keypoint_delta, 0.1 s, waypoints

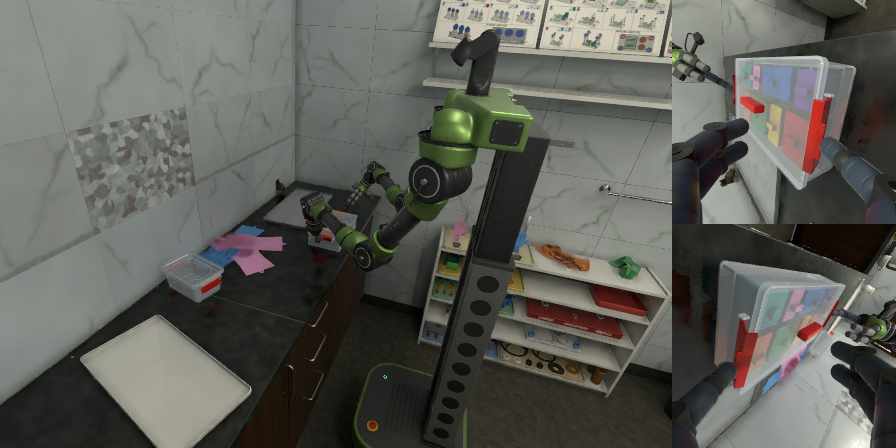R 106 755 1651, -55 50 -67, 19 -71 -68, 87, tips 0 -53 145, 12 51 147, -12 51 147. L -10 757 1393, 27 57 77, -19 82 -54, 66, tips 0 42 145, 12 -40 147, -12 -41 147. Base. Camera 866, 3 46 89, 100 -6 0

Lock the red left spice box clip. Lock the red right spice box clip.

R494498481501492494497507508t500501500i500500500m500500500 L506498518503493506499509496t500499500i500500500 B500500500
